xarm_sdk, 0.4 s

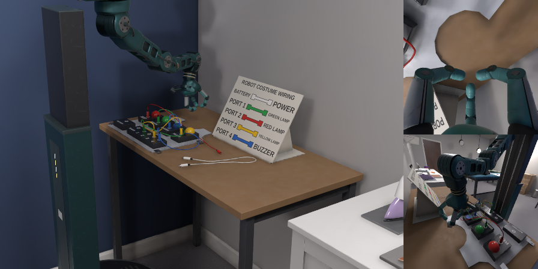R 598 212 89, 35 -4 -94, 91 25 33, 23, tips 0 -20 136, 17 10 136, -17 10 136. Base. Camera -727 -1921 825, 50 80 -33, 85 -53 0
arm.set_servo_cartesian([597.7, 212.3, 88.6, 160.7, 7.1, 102.7])
arm.set_gripper_position(133)
arm.move_thumb(0.0, -20.1, 136.2)
arm.move_index(17.2, 9.9, 136.1)
arm.move_middle(-17.0, 9.8, 136.3)
base.move(0.0, 0.0, 0.0)

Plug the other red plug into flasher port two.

arm.set_servo_cartesian([591.5, 212.5, 93.2, 160.3, 7.4, 102.6])
arm.move_thumb(0.0, -19.9, 136.2)
arm.move_index(16.8, 9.9, 135.7)
arm.move_middle(-17.3, 9.7, 136.4)
base.move(-70.3, 0.0, 0.1)
